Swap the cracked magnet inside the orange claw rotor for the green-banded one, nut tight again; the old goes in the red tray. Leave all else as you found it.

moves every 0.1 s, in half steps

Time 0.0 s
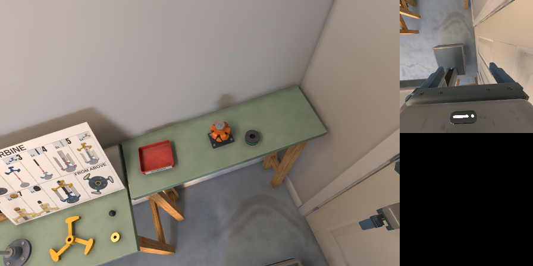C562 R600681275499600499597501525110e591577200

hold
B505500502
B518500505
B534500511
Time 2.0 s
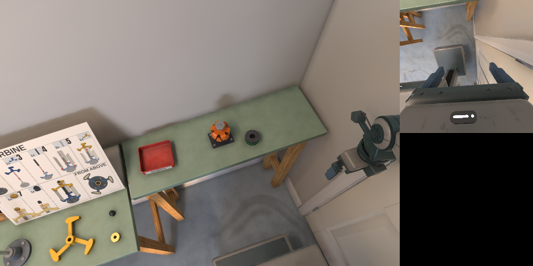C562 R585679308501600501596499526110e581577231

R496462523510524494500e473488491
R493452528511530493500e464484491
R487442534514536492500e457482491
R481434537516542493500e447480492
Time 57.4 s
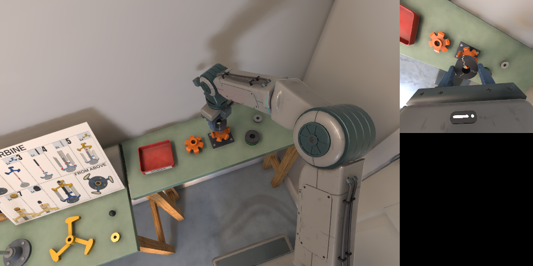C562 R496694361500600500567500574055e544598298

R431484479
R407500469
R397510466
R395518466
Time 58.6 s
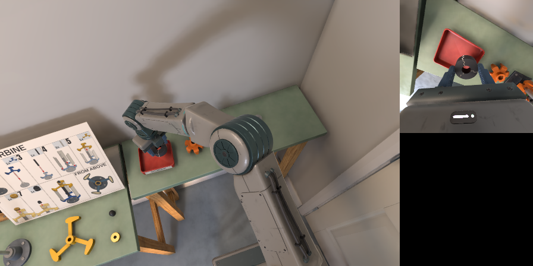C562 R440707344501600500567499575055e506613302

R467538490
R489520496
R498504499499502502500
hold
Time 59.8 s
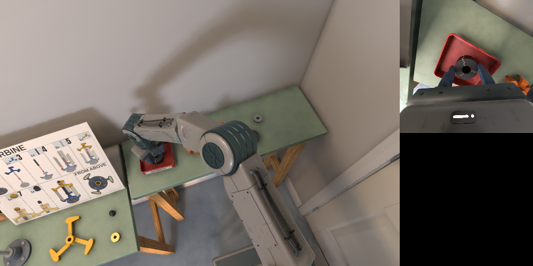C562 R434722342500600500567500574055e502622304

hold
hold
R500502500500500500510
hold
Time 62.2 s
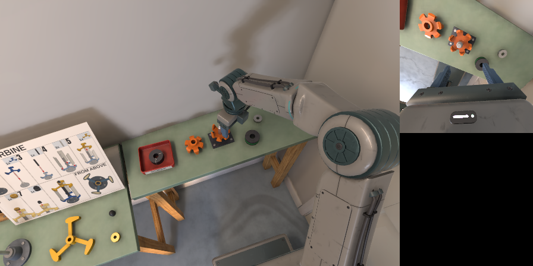C562 R511696356500600500567500574078e553593292

R591562518e545526515
R569580512e533536526
R542582508e520536530
R520568505e507530527
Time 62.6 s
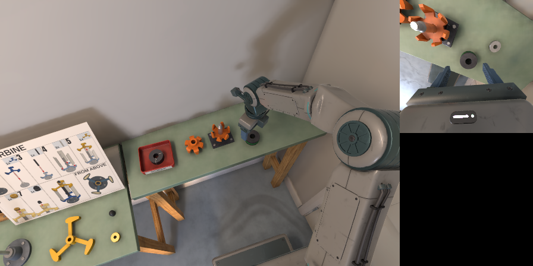C562 R526710358500600499567501574078e561600296

R506544501e502520517
hold
hold
R500498500
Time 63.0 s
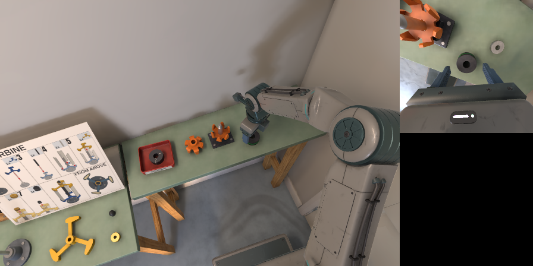C562 R527716359500600500567500574078e561602298

hold
R500510500
R500524500
R500534500
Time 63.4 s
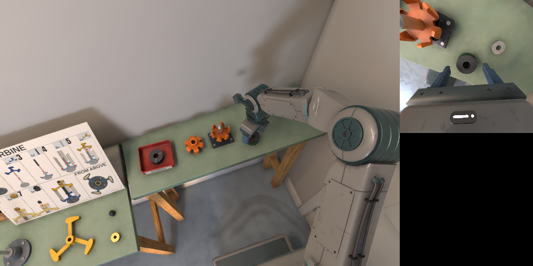C562 R527718358500600500567500574078e561604299

R502532501
R502524501
R500512500
hold
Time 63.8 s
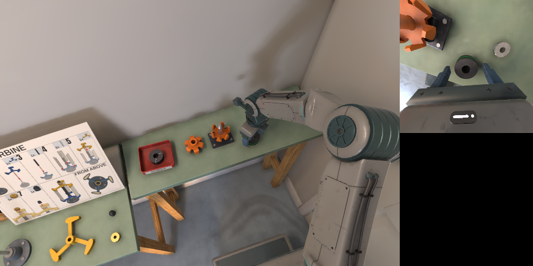C562 R527723359500600500567500574078e560606301

R500502500
R500500500500500500460
R500500500500500500460
R500500500500500500460
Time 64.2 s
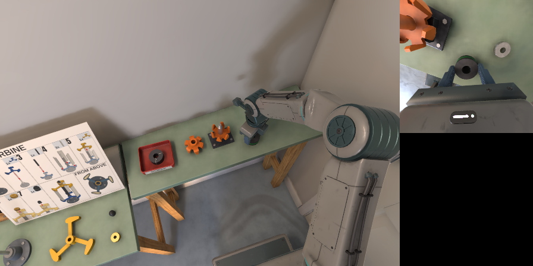C562 R527724359500600500567500574055e560606302

R500500500500500500490
R500500500500500500490
R500500500500500500490
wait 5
R500476500
R496450500
R486420501
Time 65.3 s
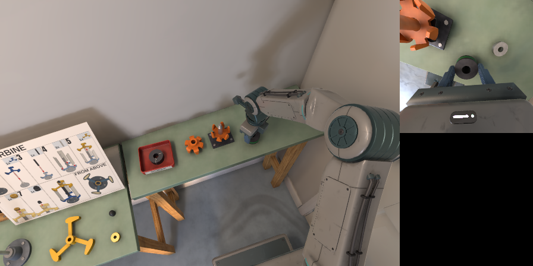C562 R527719359500600500567500574055e560604300

R477404500
R459400504e485462470
R444408505e476470477
R425422505e465480489
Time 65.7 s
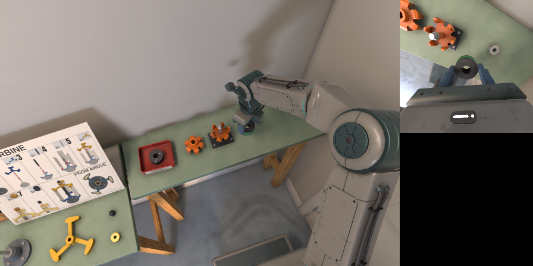C562 R519700359500600500567500574055e557596294

R414436505e457490498
R409460505e453502510
R415482506e455512518
R437506505
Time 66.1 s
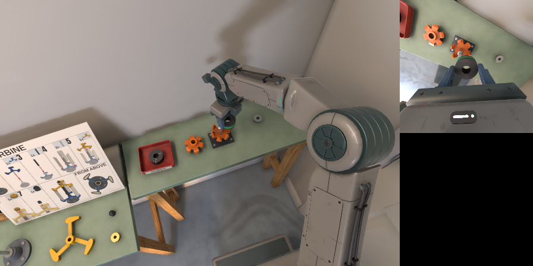C562 R502691361500600500567500574055e548596295

R463518504
R487516499
hold
hold
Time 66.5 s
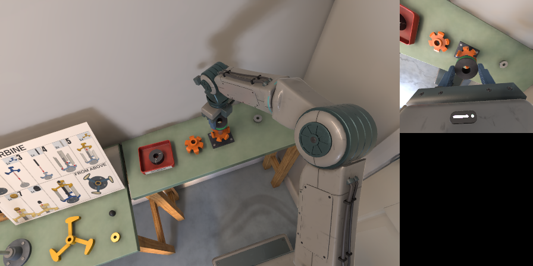C562 R497694361500600500567500574055e545598297

hold
R501514503
R501530503
R500540500
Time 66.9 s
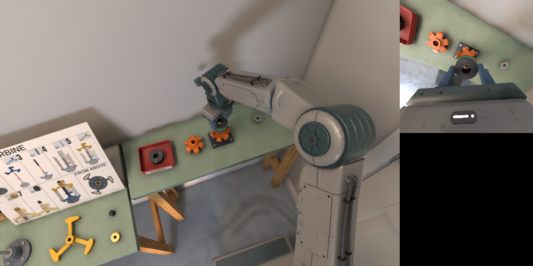C562 R497697361500600500567500574055e545599299

R500538500
R500538500
R500538500
R501538498
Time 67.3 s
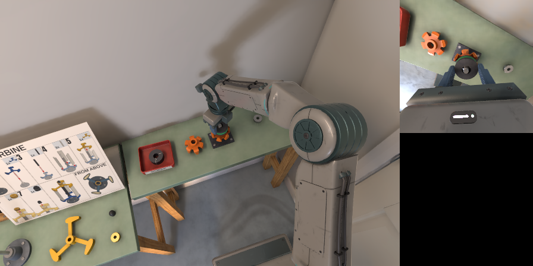C562 R497706362500600500567500574055e544603301

R499534497
R500526500
R500518500
hold
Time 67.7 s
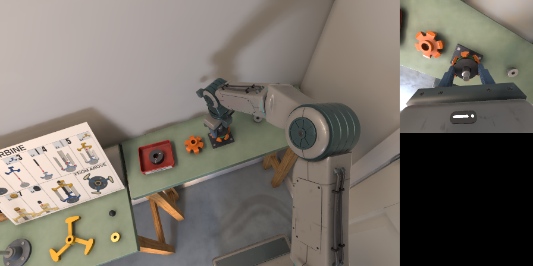C562 R497712361500600500567500575055e543605303

hold
hold
R500500500
R500498500
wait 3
R500500500500500500511
hold
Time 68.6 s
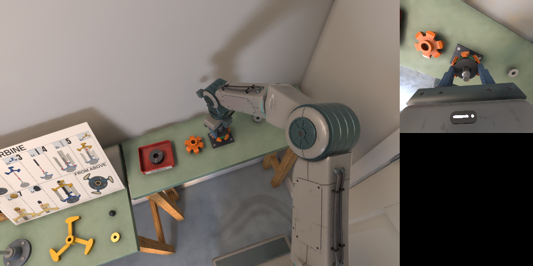C562 R497712361500600500567500574066e543605303

hold
hold
R500492500
R500474500
R500454500
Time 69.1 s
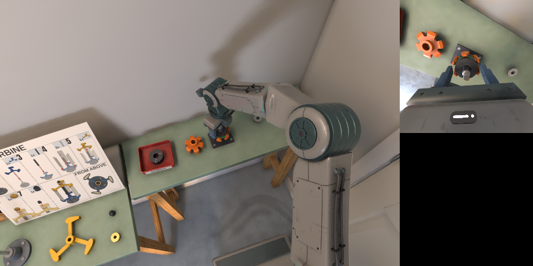C562 R497709361500600500567500575066e543604303

R501442498
R497442498
R482450494
R463462488
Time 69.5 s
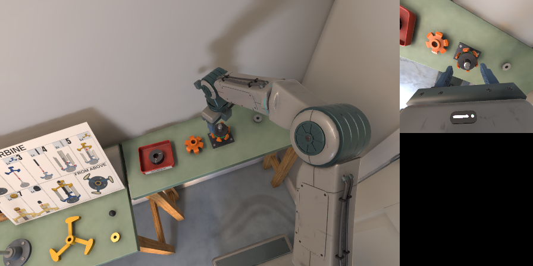C562 R496698361500600500567500574066e543599299

R438478480
R418498473500500500485
R410522471
R418542473e455524518
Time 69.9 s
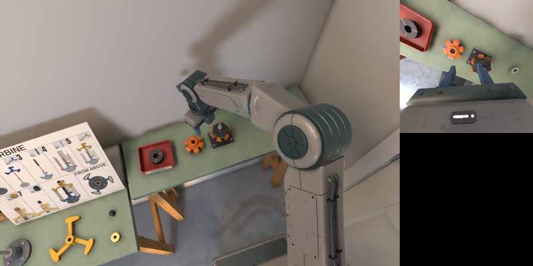C562 R481697356500600500567500574051e535599298

R436558479
R457562486
R479554492
R492538498
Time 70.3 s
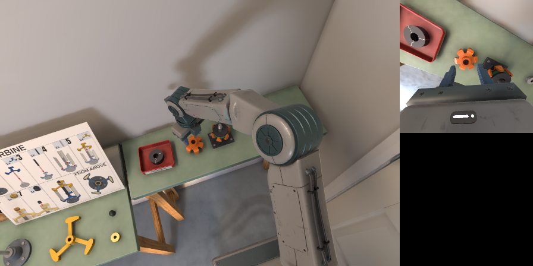C562 R471709353500600500567500575051e528605303

hold
hold
hold
R500500500
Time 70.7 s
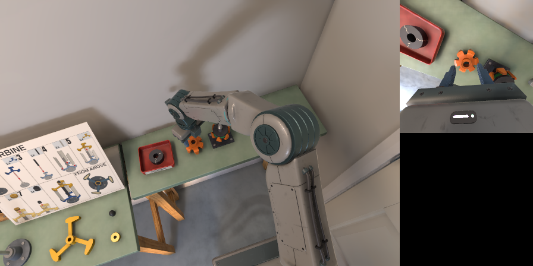C562 R471711353500600500567500575051e527606303

R500508500
R500524500
R501536498
R500538500
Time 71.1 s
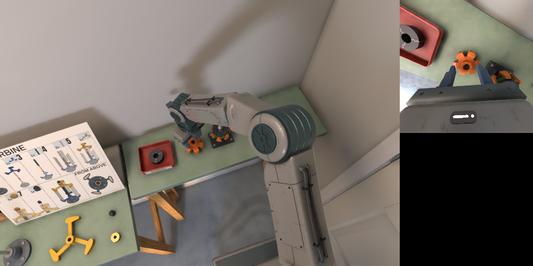C562 R471716353500600500567500574051e526608305

R502528501
R500516500
R500506500
hold
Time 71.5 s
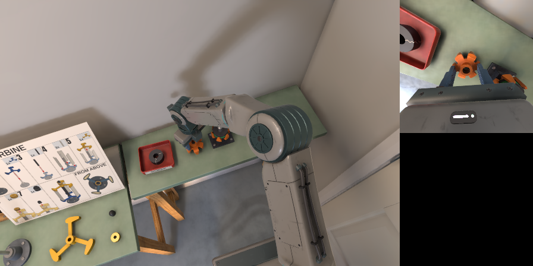C562 R471719353500600500567500575051e526610306

R500500500500500500460
R500500500500500500460
R500500500500500500464
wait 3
R501476498
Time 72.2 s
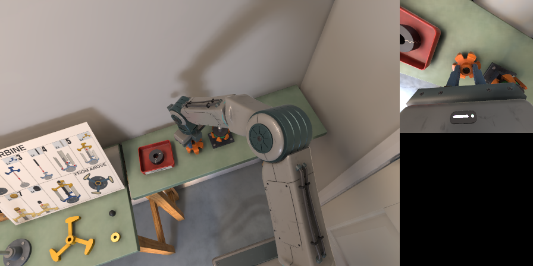C562 R471719353500600500567500575029e526610306

R503448499
R510418503
R518402506500502500500e529458473
R531396511
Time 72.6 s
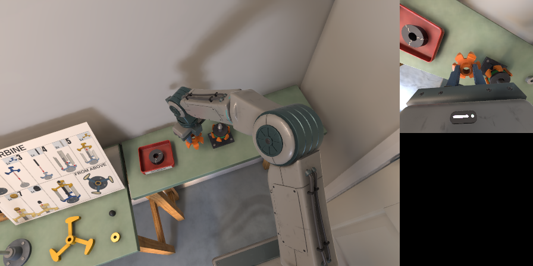C562 R472705354500600500567500574029e529604302

R543400514
R561414519
R575430523
R584460526
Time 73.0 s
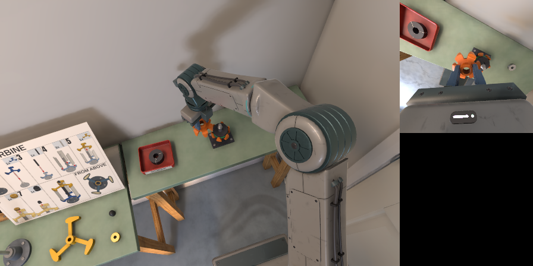C562 R484688357500600500567500574029e537596295

R582490527500502500500
R561516519
R535526511
R511520504
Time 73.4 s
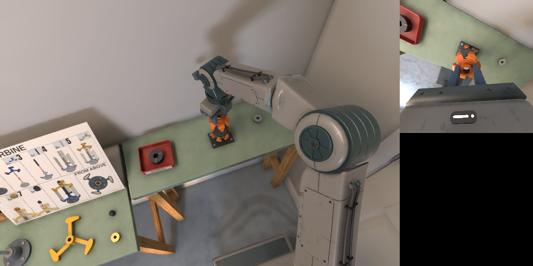C562 R497689361500600500568500573030e544595295

hold
R500498500
hold
R500500500
R500512500500498500500
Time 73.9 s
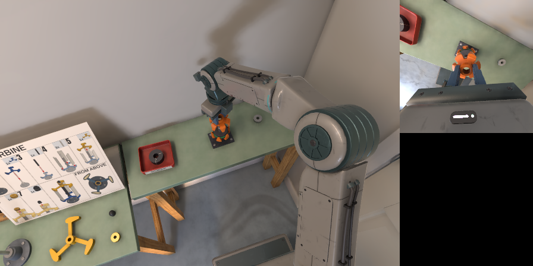C562 R497690361500600500568500573030e544596295

R501528498500496500500
R501538498e505518515
R500538500
R500538500
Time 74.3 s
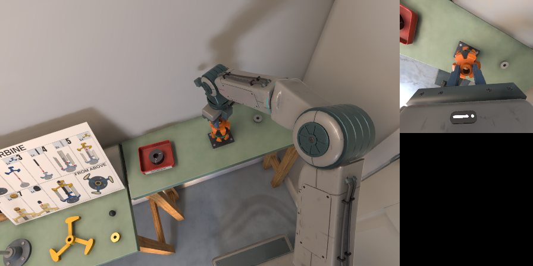C562 R497697361500600500567500575030e544599298

R498536499
R500536500
R500532500
R501526498
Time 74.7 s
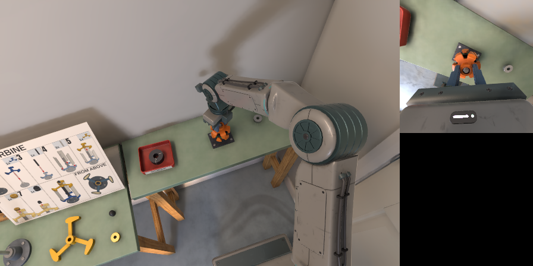C562 R497705361500600500567500575030e544602301

R500518500
R500508500
hold
hold
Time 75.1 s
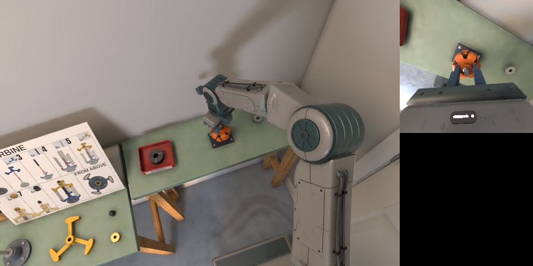C562 R497707361500600500567500575030e543603302

R500498500
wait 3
R500500500500500500515
hold
hold
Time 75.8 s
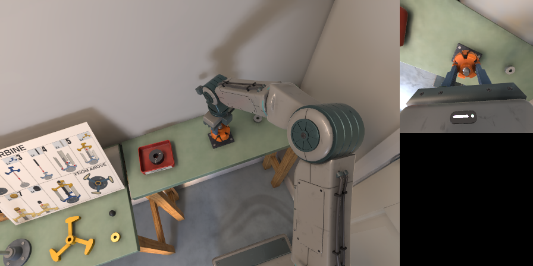C562 R497707361500600500567500575045e543603302

hold
R500492500
R501470498
R506450501500498500500
R515444506500490500500
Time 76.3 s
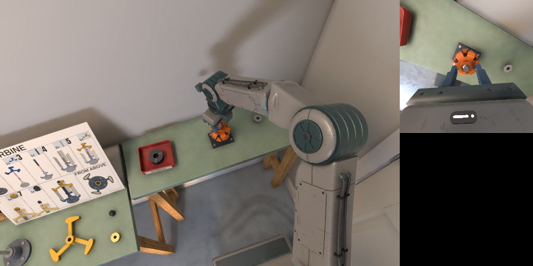C562 R497702361500600500566500575045e544600300

R532454516500478500500
R561478531500464500500
R584502542500448500511
R595524548500436500500
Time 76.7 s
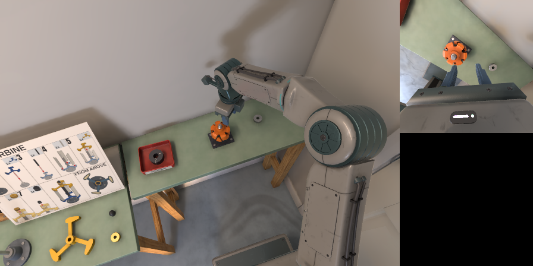C562 R508696367500600500546500589047e551601299

R592538549503430499500
R588550547503426499500e565556528
R582560543501428498500e560564528
R573570538500436500500
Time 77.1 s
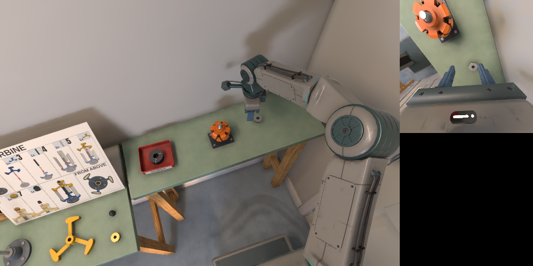C562 R526706376500600500497500600056e564612304

R556572530500448500500
R536562518503464499500
R516544509503480499500
R504522500
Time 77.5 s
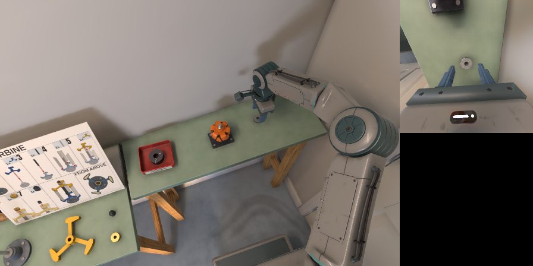C562 R534718380500600500470500596056e569622308

R500506500
R500498500500500500500
hold
hold
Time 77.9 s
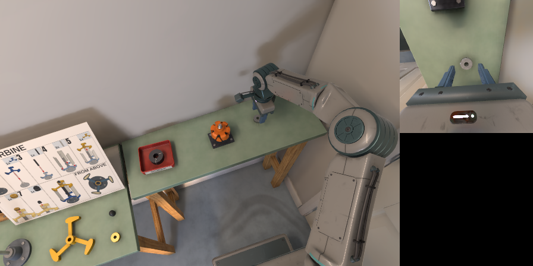C562 R535719380500600500469500595056e569622308

R500518500
R500536500
R500542500
R498532499
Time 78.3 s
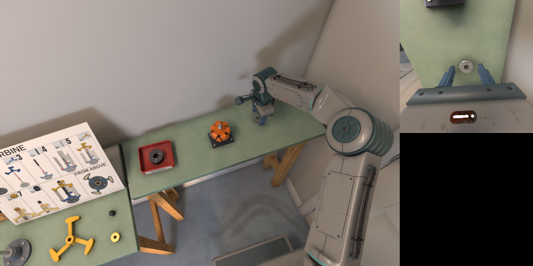C562 R535724380500600500469500595056e569625310

R498518499
R500510500
hold
hold
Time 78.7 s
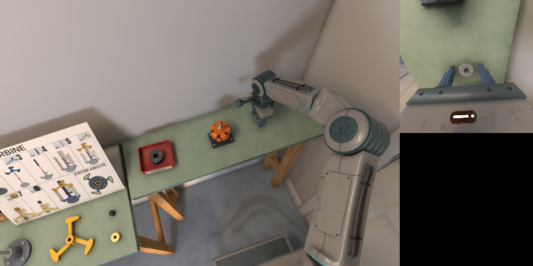C562 R535728380500600500469500595056e569626311

R500498500500500500460
R500500500500500500460
R500500500500500500465
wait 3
R498478499500494500500
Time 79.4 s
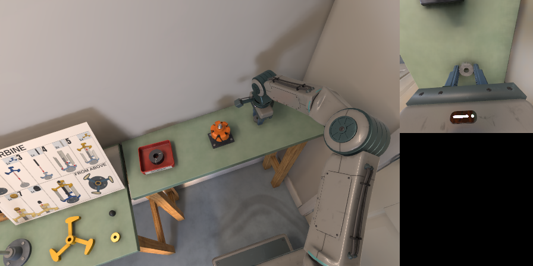C562 R535728380500600500469500595034e569626311

R495454497500486500500
R483428490501474498500
R469418482501460498500e502460480
R451416474500448500500
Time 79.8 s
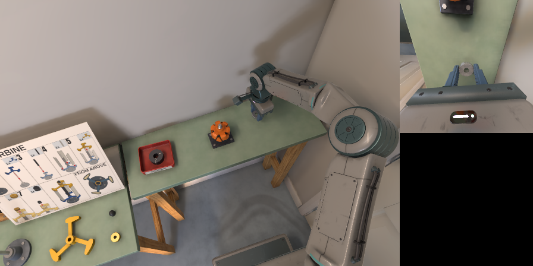C562 R532717379500600500457500590034e569620307

R442424469500442500500
R431434464500438500500
R423442462500436500500
R418452457500438500500
